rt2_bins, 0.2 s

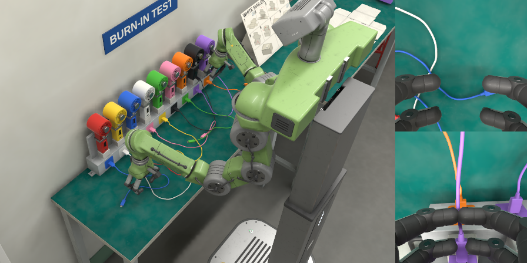R 616 -377 97, 23 0 -97, 2 100 0, 0, tips 18 -8 129, 18 5 128, -18 12 131, -18 -12 132. L 427 338 110, 0 0 -100, 0 100 0, 38, tips 18 27 131, 18 -27 131, -18 -27 130, -18 27 130. Base. Camera -345 1065 1531, 40 -55 -73, -79 -61 3

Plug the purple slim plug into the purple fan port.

0 130 128 129 128 128 128 255 128 128 128 128 128 128 128 128 128 128 128 128 128 128 128 128 128 128 177 128 128 128 128 128 128 128 128 128 128 128 128 128 128 128
